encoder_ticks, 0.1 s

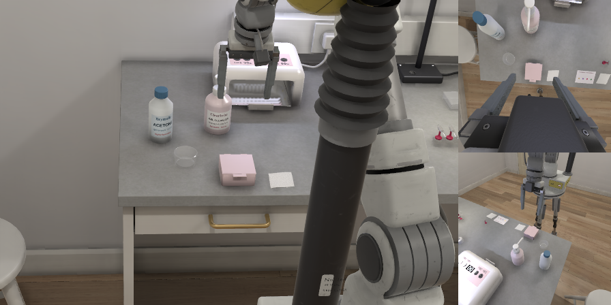R joints -14 34 1 86 -5 49 17, 593 134 200, 20 0 -98, -1 -100 0, 80. Torso joints 231. Camera -693 348 944, 82 -12 -56, -10 -99 7
1890,2433,2056,3026,1997,2606,2246,80,231

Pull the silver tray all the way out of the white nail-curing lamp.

1932,2493,2055,2952,1999,2576,2202,80,231
